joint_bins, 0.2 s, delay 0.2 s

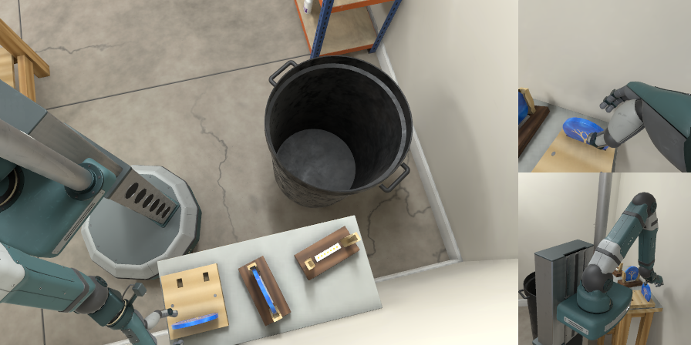R joints -80 35 129 -33 49, 114 526 1020, -39 42 -82, 73 68 0, 54, tips 15 13 124, 23 80 125, 6 84 125. Torso joints 773. Base. Camera -112 631 1994, -22 -15 -97, -54 84 -1

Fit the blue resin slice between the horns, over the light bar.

128 128 128 128 128 91 128 126 128 128 128 128 128 128 128 128 128 128 128
